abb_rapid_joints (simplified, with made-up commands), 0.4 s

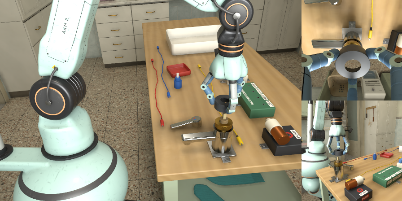R joints 89 17 105 11 58 16, 3 -458 167, 0 0 -100, -36 -93 0, 50, tips 0 -32 145, 29 18 146, -27 18 146. Torso joints 246. Base. Camera -596 -329 562, 84 11 -54, 9 -99 -7
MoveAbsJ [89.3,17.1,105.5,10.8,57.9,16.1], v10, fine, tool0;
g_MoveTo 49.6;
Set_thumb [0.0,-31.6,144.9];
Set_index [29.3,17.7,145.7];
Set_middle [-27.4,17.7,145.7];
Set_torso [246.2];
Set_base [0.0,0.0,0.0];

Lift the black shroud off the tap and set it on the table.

MoveAbsJ [79.0,14.5,104.0,10.2,60.3,40.2], v300, fine, tool0;
g_MoveTo 35.0;
Set_thumb [0.0,10.9,117.3];
Set_index [-21.9,-12.8,100.1];
Set_middle [22.5,-13.3,98.9];
Set_base [-0.2,0.0,0.0];
